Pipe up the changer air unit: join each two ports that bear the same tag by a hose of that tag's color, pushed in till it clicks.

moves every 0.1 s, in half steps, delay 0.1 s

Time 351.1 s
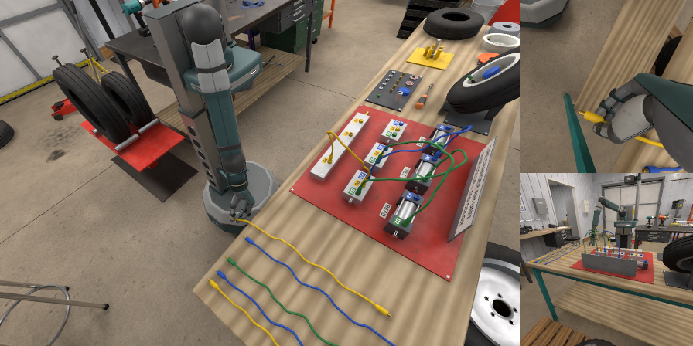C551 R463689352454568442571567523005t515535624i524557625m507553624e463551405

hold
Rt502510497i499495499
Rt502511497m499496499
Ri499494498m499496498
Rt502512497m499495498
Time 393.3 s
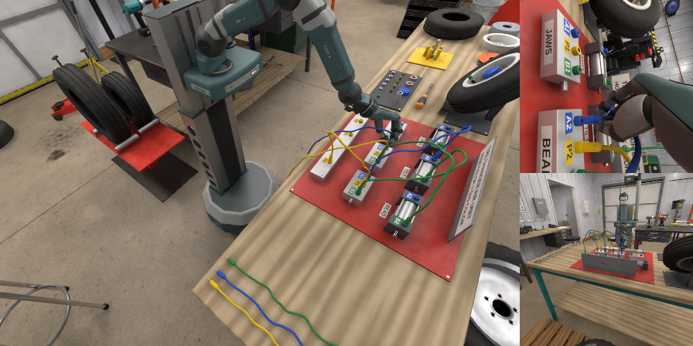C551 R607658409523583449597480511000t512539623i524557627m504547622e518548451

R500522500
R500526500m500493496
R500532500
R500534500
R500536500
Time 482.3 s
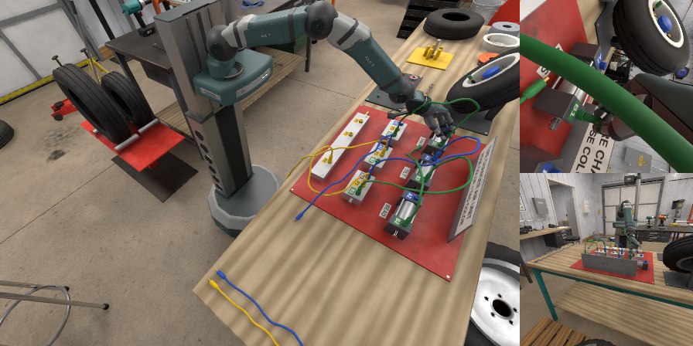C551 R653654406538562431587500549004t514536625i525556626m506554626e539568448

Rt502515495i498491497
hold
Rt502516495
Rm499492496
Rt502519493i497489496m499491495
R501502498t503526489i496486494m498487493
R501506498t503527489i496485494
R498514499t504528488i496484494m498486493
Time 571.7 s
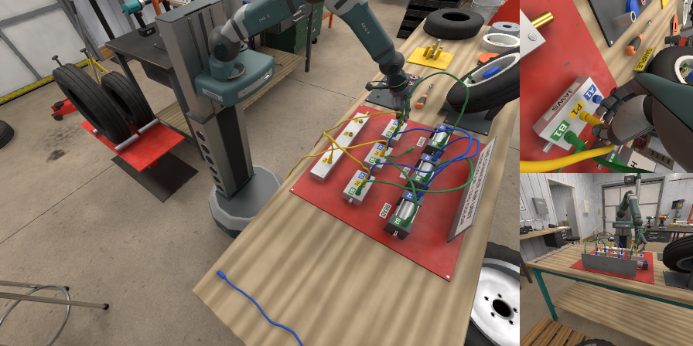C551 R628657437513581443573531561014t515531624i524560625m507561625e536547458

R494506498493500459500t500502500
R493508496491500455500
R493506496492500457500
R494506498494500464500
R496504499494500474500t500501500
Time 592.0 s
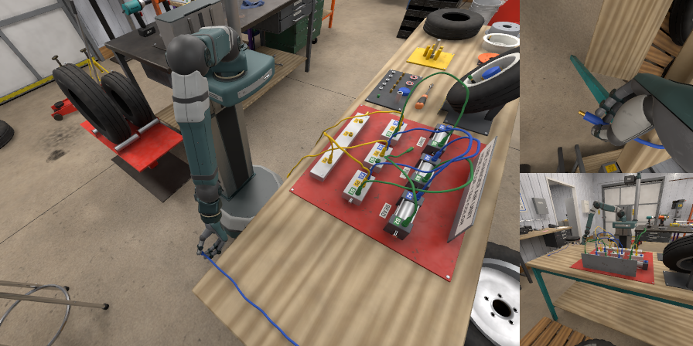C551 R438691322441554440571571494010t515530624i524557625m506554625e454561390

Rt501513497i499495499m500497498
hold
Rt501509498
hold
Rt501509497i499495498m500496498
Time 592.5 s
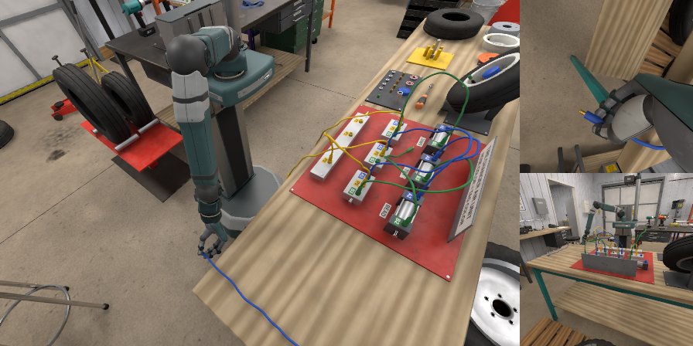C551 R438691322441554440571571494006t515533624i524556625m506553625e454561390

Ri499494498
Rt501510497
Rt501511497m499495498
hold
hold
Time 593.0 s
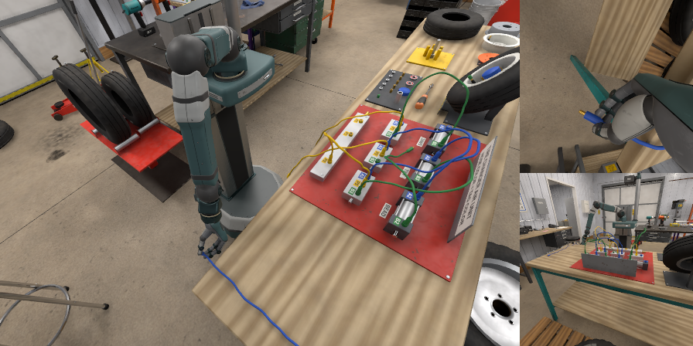C551 R438691322441554440571571494006t515533624i524556625m507553625e454561390

Rt501507498i499498499m500500499
Rt501499500i500506500m500509500
Rt500493500i501511500m500514500
Rt500491501i500511500m500514501
Rm500508501
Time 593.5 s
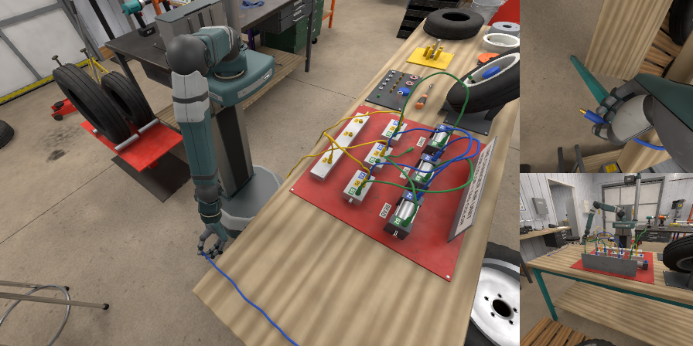C551 R438691322441554440571571494018t515530624i524563625m506563625e454561390

Rt500497500i500503500
hold
hold
hold
R502498501
R503492505
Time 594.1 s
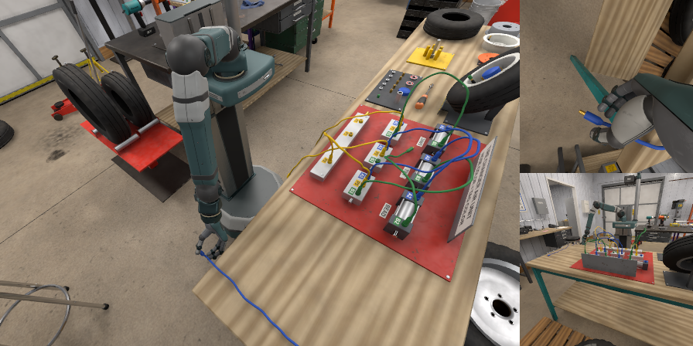C551 R438691322441554440571571494027t515526624i524568625m506568626e454561390

R508486509500498500500
R514478515
R517474520500498500500
R516474519500496500500
R513476516
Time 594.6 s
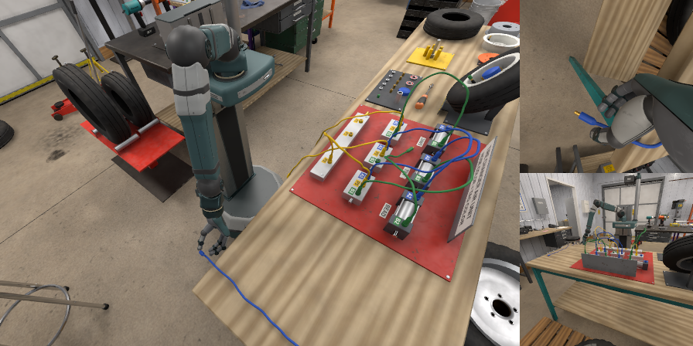C551 R441686325441554440571570495027t515526624i524568625m506568626e455556391

R511480512
R508488509
R505494504
R502498501
hold
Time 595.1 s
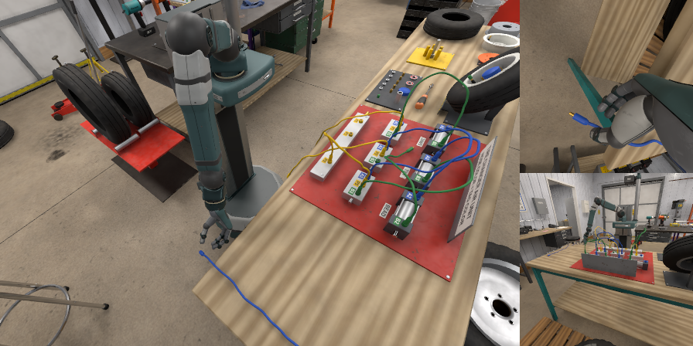C551 R443682328442554439571570496027t515526624i524568625m506568626e457551393

hold
R494512498503502500500
R487524494506504500500
R481532489506504500500
R479532482506506500500
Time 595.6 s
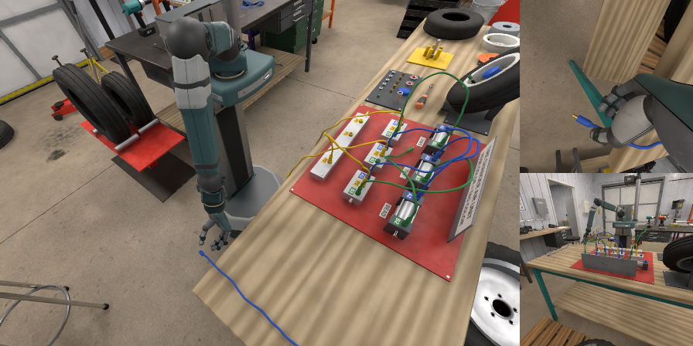C551 R441685327442556441571570496027t515526624i524568625m506568626e456553392

R481524479
R487516478501504498500
R493508481500502500500
R496504486
R498502493
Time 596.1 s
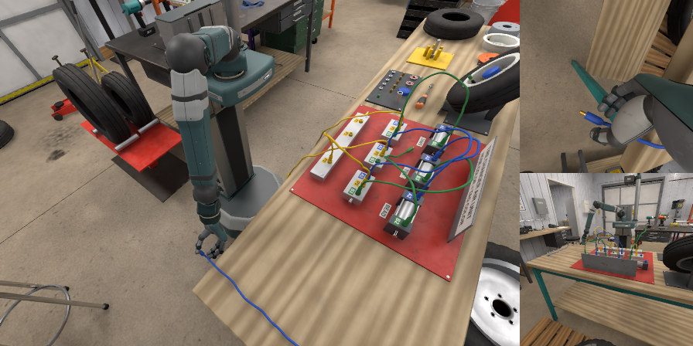C551 R438690322440558444571570496027t515526624i524568625m506568626e454560390

hold
hold
Rt500505500i500495500m500494500
hold
Rt500505500i500495500m500494500
Rt500504500i500495500m500494500
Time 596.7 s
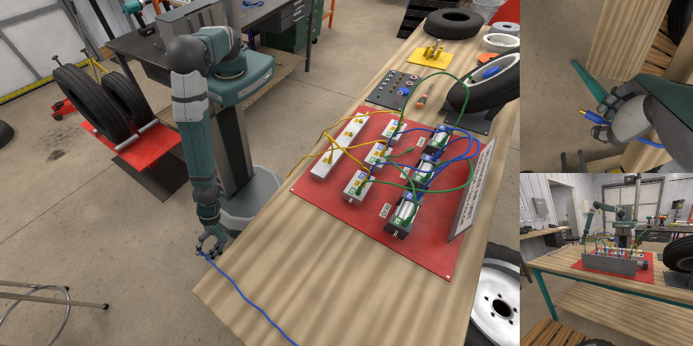C551 R437691321440557444571570496019t515529624i524564625m506563626e454561390

Rt500504500i500495500m500494500
Rt500504500i500495500m500494500
Rt500504500i500494500m500494500
Rt500504500i500494500m500494500
Rt500503499i499497499m500498499
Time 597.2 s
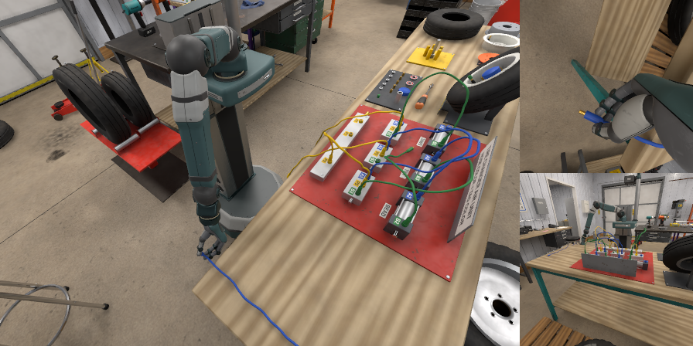C551 R437691321440557444571570496008t515533625i524558626m507555626e454561390

Rt501511497i498494498m499494497
Rt502518495i498491497m499492496
Rt502519494i498490497m499491496
hold
hold
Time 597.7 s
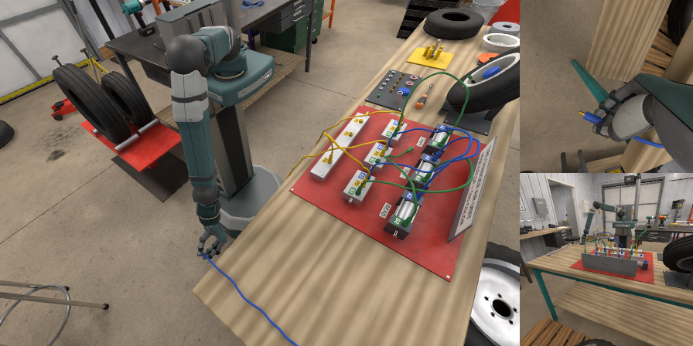C551 R437691321440557444571570496005t514535625i524556626m506553626e454561390

hold
hold
R499476502t503525490i497487495m499488494
R497448503t504528489i497486494m499487493
R496416502t504528488
R495400503500502500500i497486494
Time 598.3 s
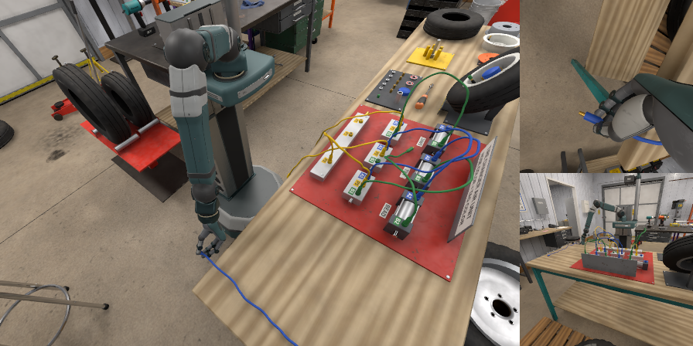C551 R437686321440557444571570495004t514535625i524556626m506552625e454556391

R495390503m499487493
R496390505
R495390506498502499500
R495390509498504499500
R497390513496504499500
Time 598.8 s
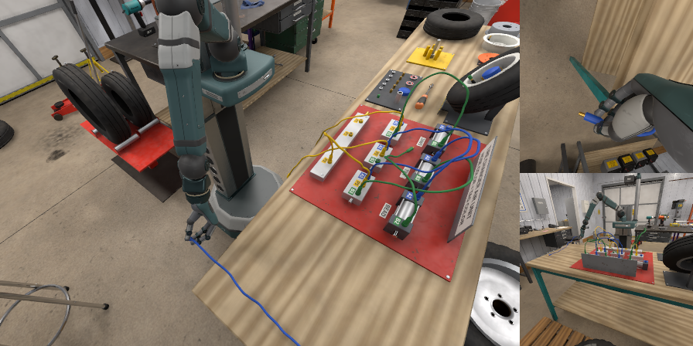C551 R436658322440557444571570494003t513535624i524555626m504552625e455535403

R499392517494506498500
R499394523491508498500
R499394526490508497500
R501396530488510495500
R502396531487510494500
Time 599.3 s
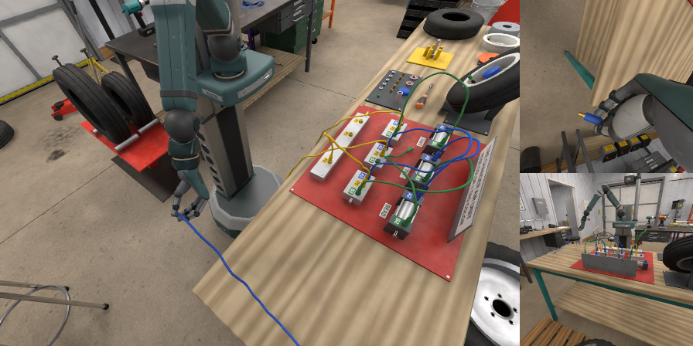C551 R436629328438555444572568486003t513535624i524555626m504552625e456518421

R504396532484510494500
R504398535484510494500
R503398537485510493500
R503398537485512493500
R504398535485510493500
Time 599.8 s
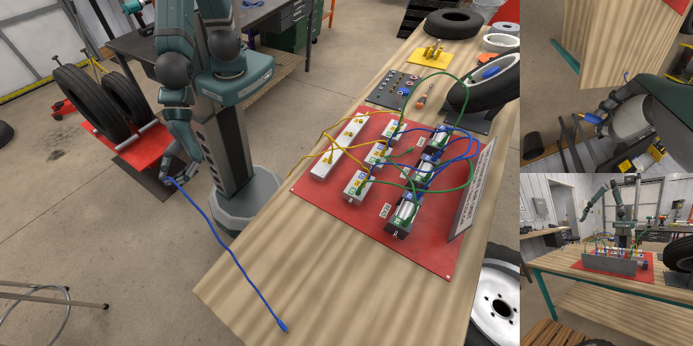C551 R438601337435550443574561470003t513535624i524555626m504552625e459506445

R504398535485510493500
R504398535484510491500
R504398535484510491500
R504404532485508493500
R504416529487508494500
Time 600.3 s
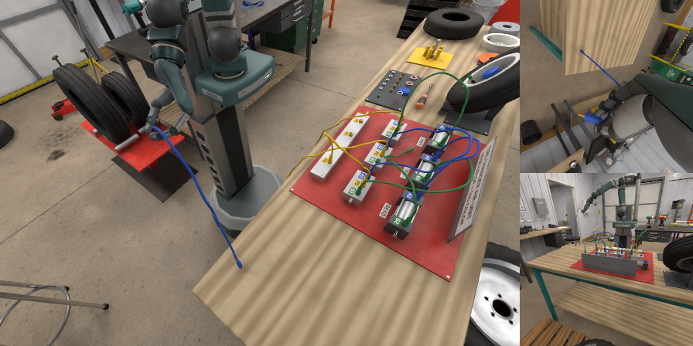C551 R439574346434547442574550455003t513536624i524555626m504552625e462502469

R503436521490506494500
R501458514493504496500
R499478507
R499492502
hold
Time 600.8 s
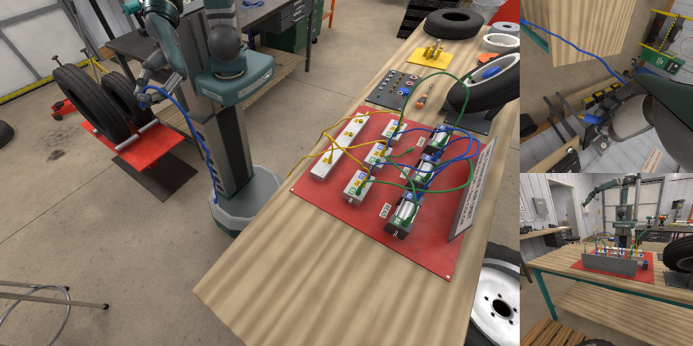C551 R440559351433545441574543448001t513537624i524556626m504551625e463502481

hold
hold
hold
hold
hold
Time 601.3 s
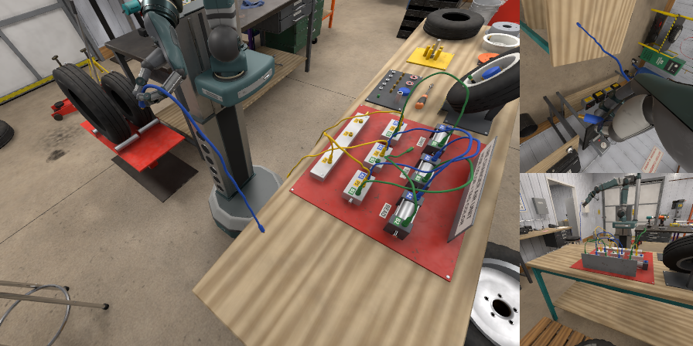C551 R440559351433545441574543448001t513537624i524556626m504551625e463502481

hold
hold
hold
hold
hold
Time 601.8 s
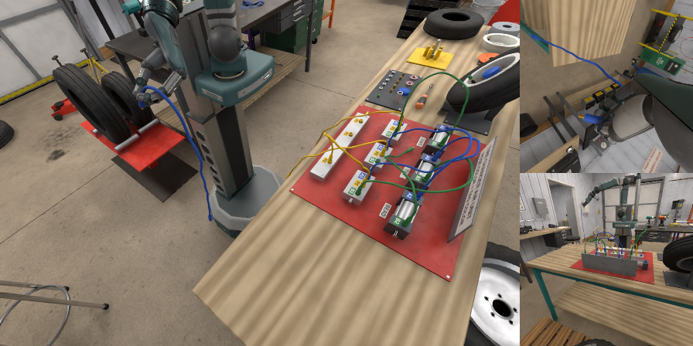C551 R440559351433545441574543448001t513537624i524556626m504551625e463502481

hold
hold
hold
hold
hold
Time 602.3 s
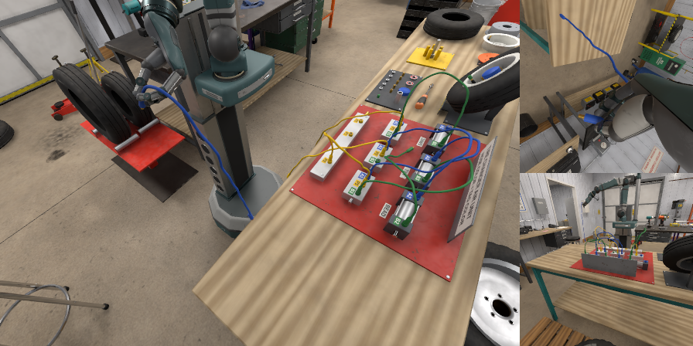C551 R440559351433545441574543448001t513537624i524556626m504551625e463502481

hold
hold
hold
R509500508514498499500
R520500520530494499500
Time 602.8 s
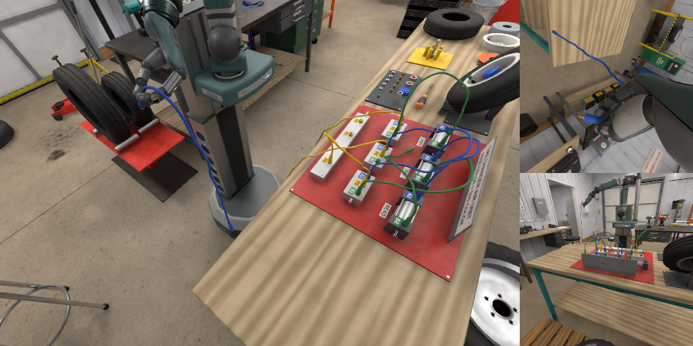C551 R440559351433545441574543448001t513537624i524556626m504551625e463502481

R539498544541486501500
R556500566548480502500
R566500583550474503500
R569502585549472505500
R570502584547468506500
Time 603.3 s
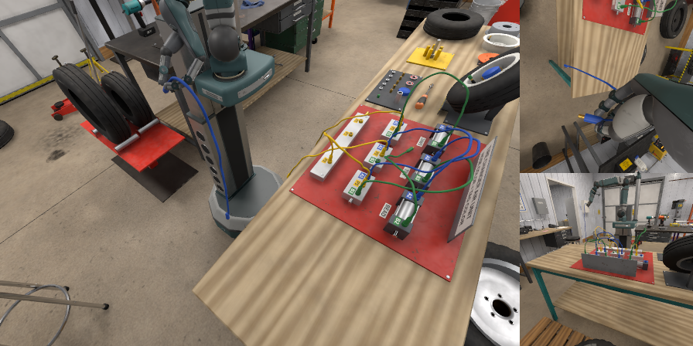C551 R451560365439563451578558478001t513537624i524556626m504551625e462502482

R573504584547466506500
R575504585546464508500
R575504585543462508500
R575504585539458510500
R575506585536456510500
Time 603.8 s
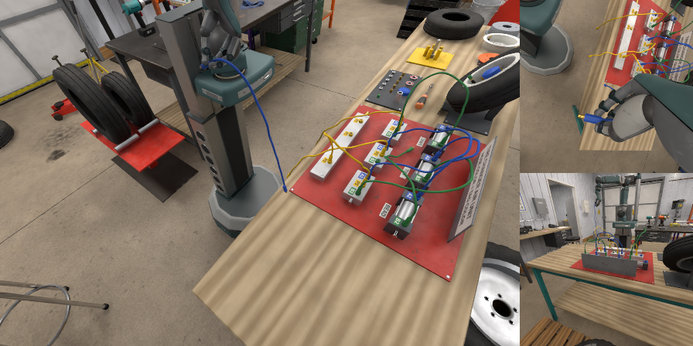C551 R469561387448577462573563527001t513537624i524556626m504550625e459503483

R574506586532454512500
R571506587529450512500
R565506587526446512500
R562506584524442512500
R559506582521440513500
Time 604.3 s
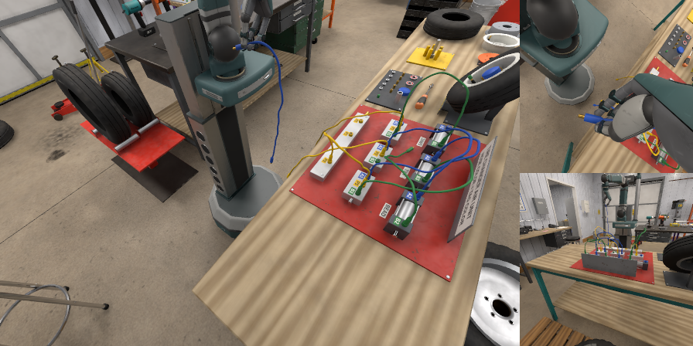C551 R489563411456582463545555570001t513537624i524556626m504550625e454503483

R556506579518440513500
R553506579517438511500
R552506578513438509500
R552506578509438505500
R553506579507436504500
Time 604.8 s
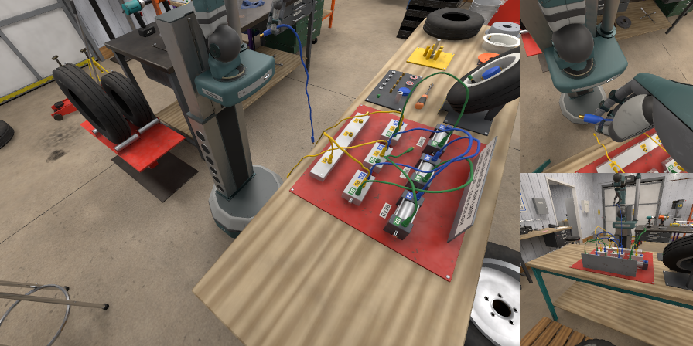C551 R506564434469584454493546589000t512537624i524556626m504550624e451503477

R553508582506436500500
R553508582505438497500
R553508582505442494500
R556512582505446491500
R557526578503456484500
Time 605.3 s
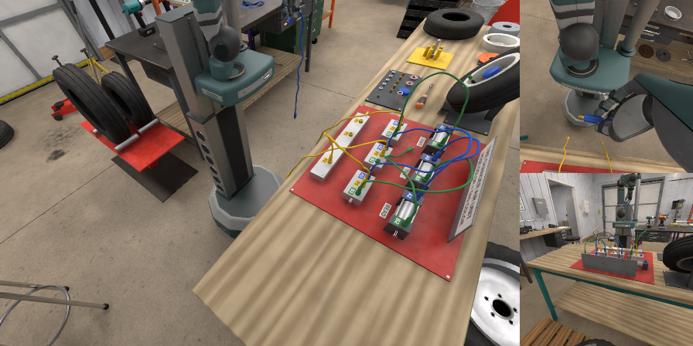C551 R521565457497585448447543573000t512537624i525556626m504549624e453502471

R557542572502470476500
R553560561503486463500
R545570549505498457500
R528548526505502470500
hold
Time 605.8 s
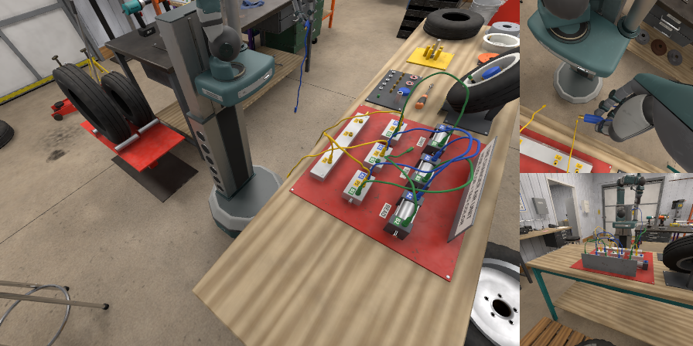C551 R536577477528582451443556561000t512538624i525556626m504549624e455502469

hold
hold
hold
hold
hold
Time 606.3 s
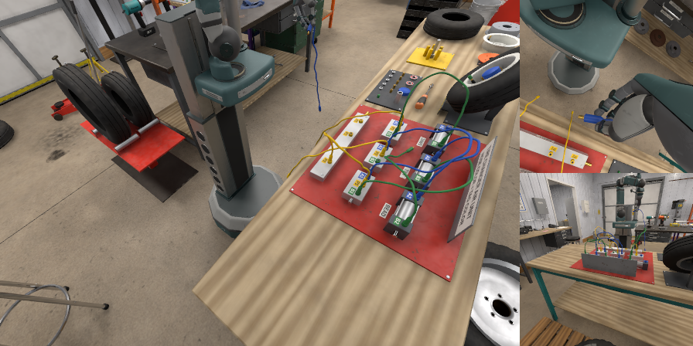C551 R537580478532581452447558562000t512538624i525556626m504548624e454502469

hold
R500500500
R505508504501500496500
R522540521504506480500
R537574537510514467500
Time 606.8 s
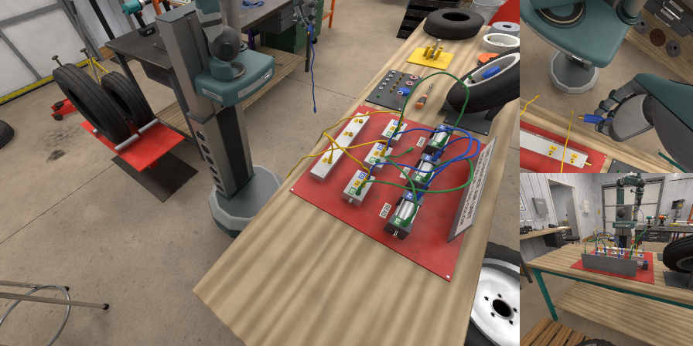C551 R538580478533581452448558562000t512538623i525556626m504548623e454502469

R546588545514520462500
R553588543516522463500
R564582533520526462500
R574574521521530460500
R582562502521532460500
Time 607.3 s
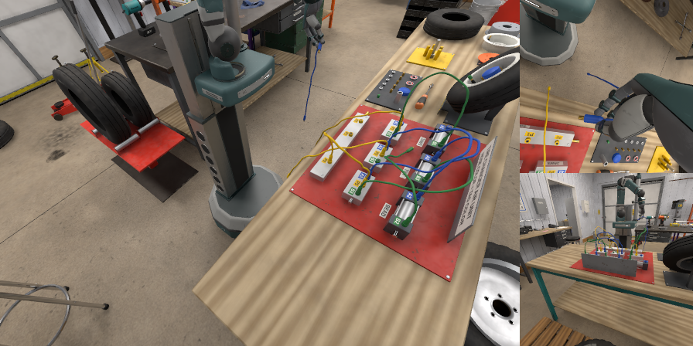C551 R552601487549573453479562575000t512538623i525556626m504547623e460502470

R591546483521534463500
R594530464520534464500
R595516450517534467500
R595506441513530469500
R593502437512528471500
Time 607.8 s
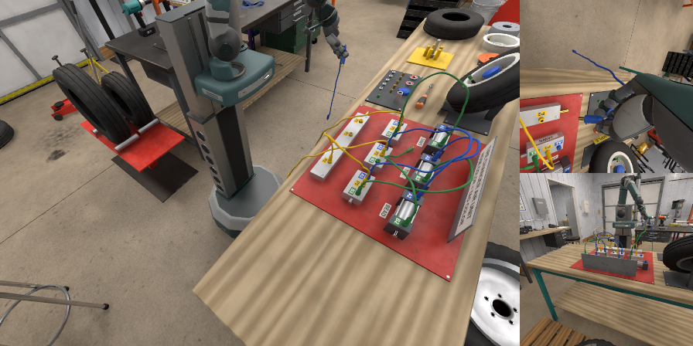C551 R575612481555565448522548585000t512539623i525556626m504547623e477503473

R591504436512528471500
R591508436512526471500
R591518436513526472500
R590530438516526472500
R588542441518526473500
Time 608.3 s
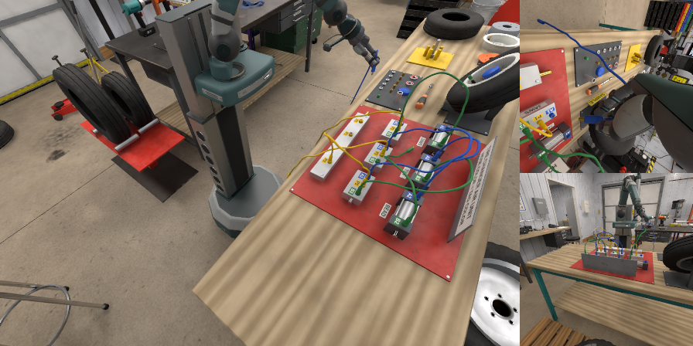C551 R600614465557558441553530580000t512539623i525556626m504547623e496509471

R584552445519524477500
R578564451521524478500
R572572456523522480500
R566580459524522481500
R561582463524520484500
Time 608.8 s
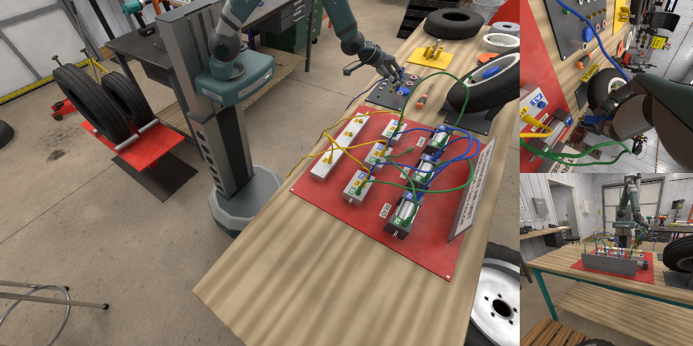C551 R621628451555558439573504569000t512539623i525556626m504547623e519524466

R550578469519514487500
R537572479512510489500
R522564487
R512554492503502497500
R507540495
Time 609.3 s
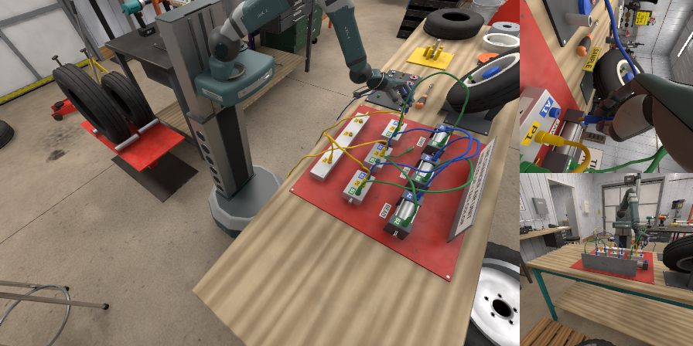C551 R632648444553561441580487559000t512539623i525557626m504547623e534543462

R503526497
R501514498
R500504500
hold
hold
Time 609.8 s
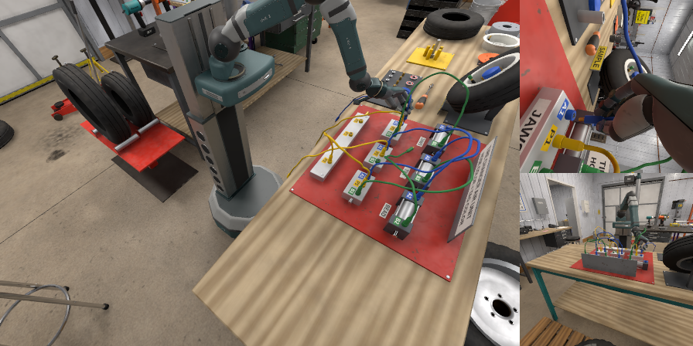C551 R633654443553561441580486559000t512539623i525557626m504547623e537548461

hold
R498500499510504501500
R497500497518510500500
R498502496523512501500
R498502496521512500500
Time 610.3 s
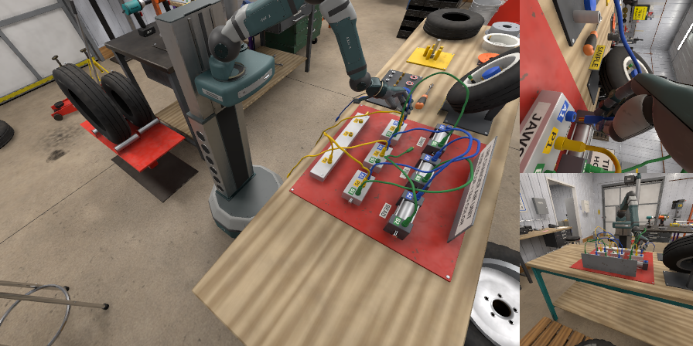C551 R633655443552565444582483555000t512539623i525557626m504547623e537548461

R500502497516508500500
R498502499510504501500
R498504499
R498504499
R500508500500500500500
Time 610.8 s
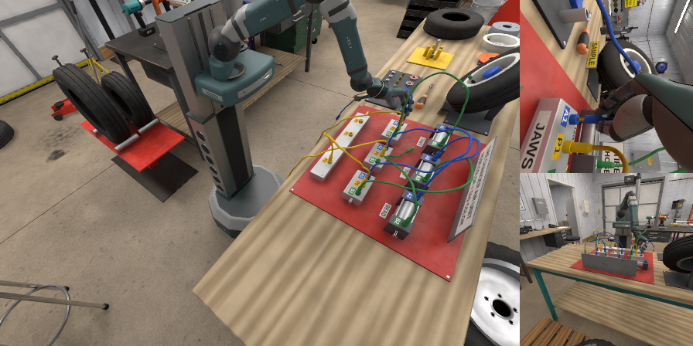C551 R633656443548571449585477547000t512539623i525557626m504547623e537548460

R500510500
R500508500
hold
hold
hold
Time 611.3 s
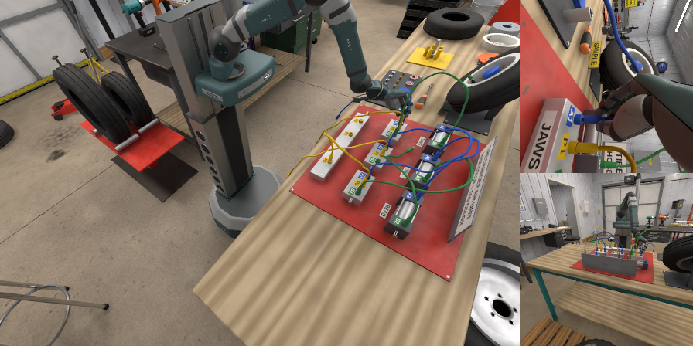C551 R633658443548571449585477547000t511540623i525556626m504547623e538549460

hold
R500504497
R500510497
R500518500
R500522500
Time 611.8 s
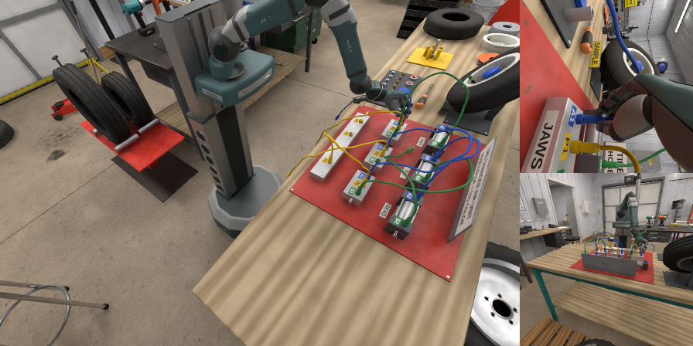C551 R633659443548571449585477547000t511540623i525556626m504547623e538550460

R497526500
R498532499
R498536499
R498536499
hold
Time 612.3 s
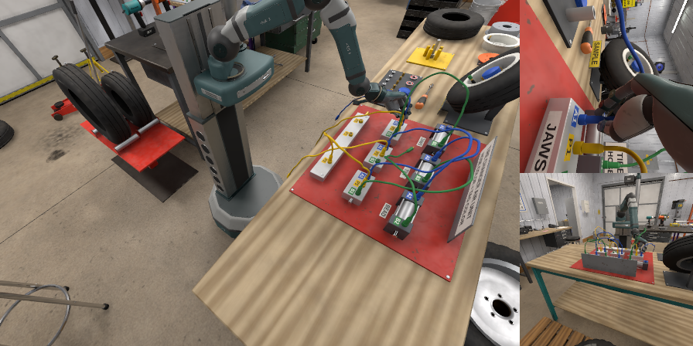C551 R633660443549570449585475547000t510540622i525557626m504548623e539552460

hold
hold
R498520499
R498506499t508520492m501493496
R500498500i496486494
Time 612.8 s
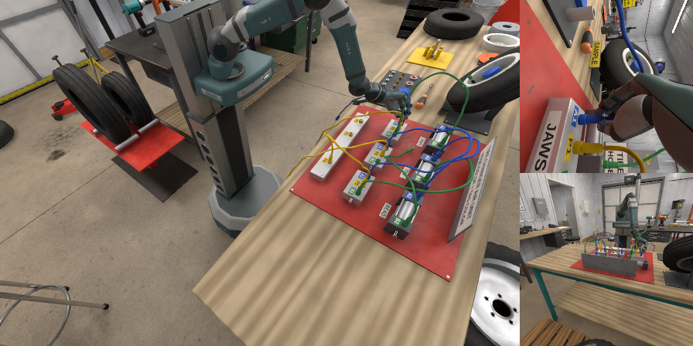C551 R633659443549571449585476547000t510540623i525557626m504548623e539552460

R500496500t507519493i496486495m502493497
R498496499
R498496499t506519493i497486495
hold
hold
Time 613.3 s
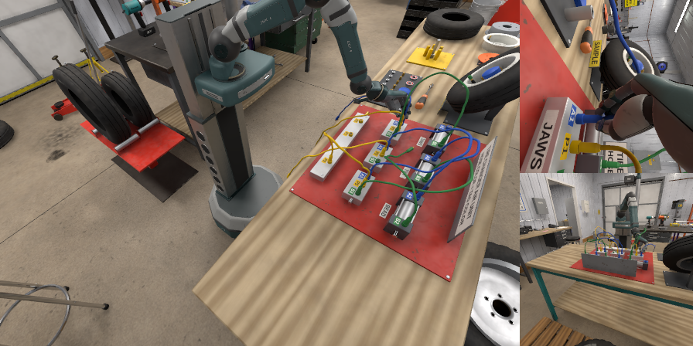C551 R633658443548571449585477547000t513540623i525558627m508549624e538550460

Ri496485494m498492496
Rt504512495i497490496m498497497
Rt503499499i499500498m499508500
Rt502490501i500507499m500515501
Rt502488501i500507499m501517502
Rt502488501i499506499m500516501
Rt501495501i499503500m499511501
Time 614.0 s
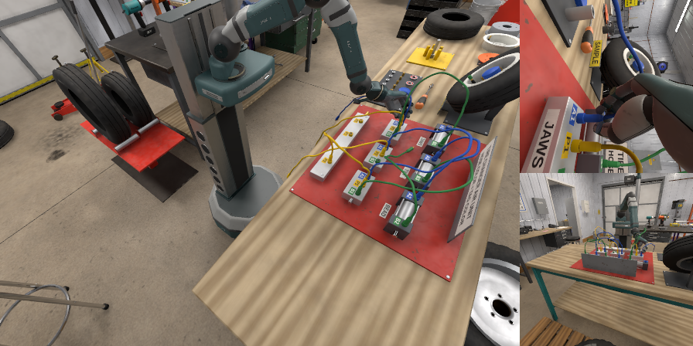C551 R632659443548571449585477547014t515533624i525563625m507560625e538550460

Rt500499500i499501500
R500498500i500499500
Ri500499500m500501500
R499496502t500498500i500502500m500502500
R494488508
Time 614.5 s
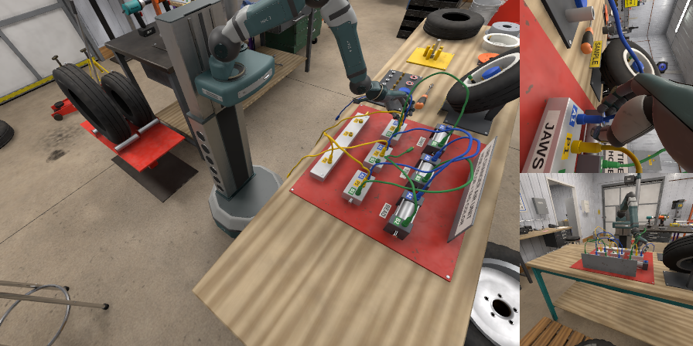C551 R632659443548571449585477547025t515528624i524565625m506570625e538550460

R484476515500498500500
R469458521m500501500
R455444522500498500500m500499500
R440430515
R427422506
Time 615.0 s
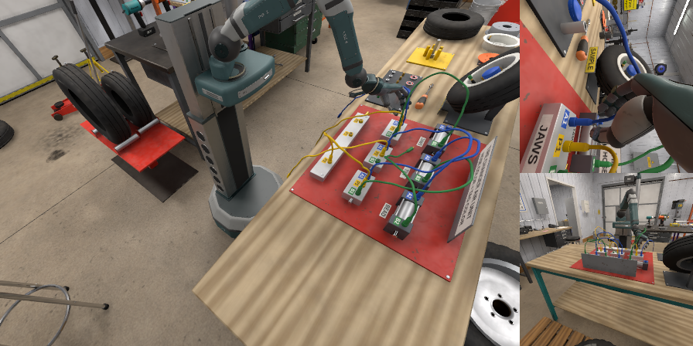C551 R627651447549572450584477549028t515526624i524568625m506572626e533541462

R419420499m500499500
R421426501m500499500
R423448513500498503500
R427474530499494504500m500499500
R439508556499488507500
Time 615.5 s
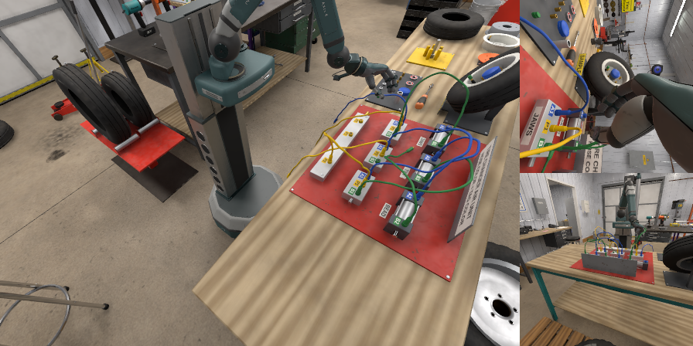C551 R607632449549571450584477549027t515526624i524568625m506569625e516521464

R455534577498484509500
R465548591498480509500
R465550594498478509500
R465548594498478509500
R465546596496476507500
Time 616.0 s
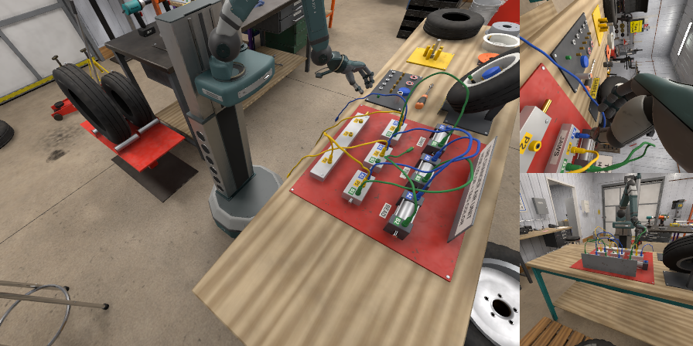C551 R595640469551574456577483561027t515526624i524568625m506568625e516521471

R465548596496476507500
R465548596496476507500
R466548595496476507500
R466552592496476507500
R469564586498478506500
